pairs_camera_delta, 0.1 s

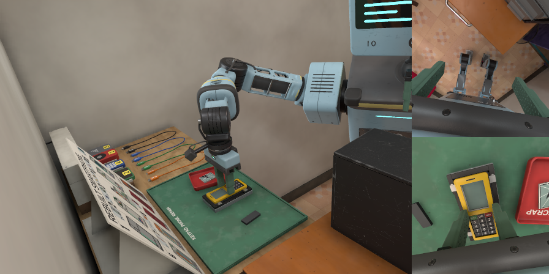R 57 141 906, 15 89 44, -51 -31 80, 38. L 519 -68 707, 15 88 45, -87 -10 48, 110. Base. Camera 1427, -15 -88 -45

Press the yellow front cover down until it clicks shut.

R: position x=+2 y=+11 z=+5 rotation rx=+0.0 ry=+0.1 rz=-0.2 grip=-1 | L: position x=+0 y=+0 z=+0 | base forward=+0 left=+0 turn_left=+0.0
